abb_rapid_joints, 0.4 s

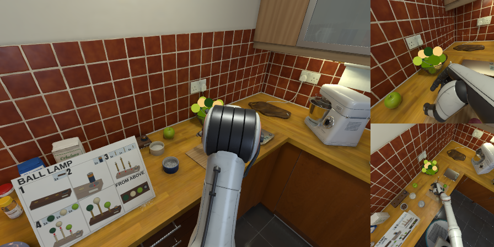R joints 59 24 102 82 25 -51, 564 -533 1052, 69 19 -70, 25 -97 -1, 24, tips 21 35 176, 22 99 178, 9 62 105, -14 57 94, -31 55 85. Torso joints 543. Base. Head -42 32. Camera 7 94 1631, 63 -57 -53, -67 -74 0
MoveAbsJ [58.5,24.5,102.5,82.1,25.3,-51.0], vmax, fine, tool0;
g_MoveTo 24.0;
Set_thumb [21.3,34.8,176.4];
Set_index [21.6,98.6,178.1];
Set_middle [9.3,61.5,104.8];
Set_ring [-13.8,56.9,93.8];
Set_little [-30.5,55.1,84.8];
Set_torso [542.6];
Set_base [0.0,0.0,0.0];
Set_head [-41.9,32.1];

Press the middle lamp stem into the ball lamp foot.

MoveAbsJ [65.0,27.2,102.1,97.9,23.5,-61.6], vmax, fine, tool0;
g_MoveTo 23.9;
Set_thumb [21.2,34.1,176.5];
Set_index [21.3,97.2,178.1];
Set_middle [9.3,61.7,105.1];
Set_ring [-13.9,56.9,94.0];
Set_little [-30.3,55.1,84.8];
